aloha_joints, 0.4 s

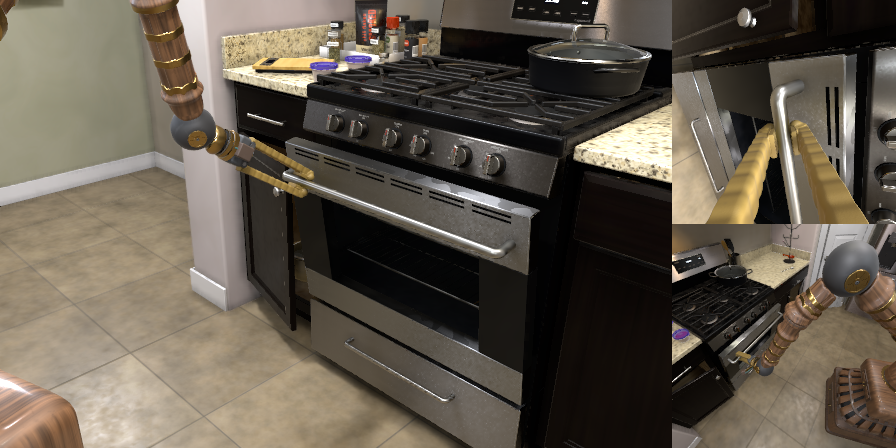R joints -13 51 108 55 -42 -117, 1047 63 658, 73 -40 -56, 54 -17 82, 17. Camera -202 -693 1196, 81 43 -41, 47 -88 0
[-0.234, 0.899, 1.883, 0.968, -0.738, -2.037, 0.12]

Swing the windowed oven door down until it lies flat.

[-0.317, 0.951, 2.040, 0.895, -0.961, -1.806, 0.00]
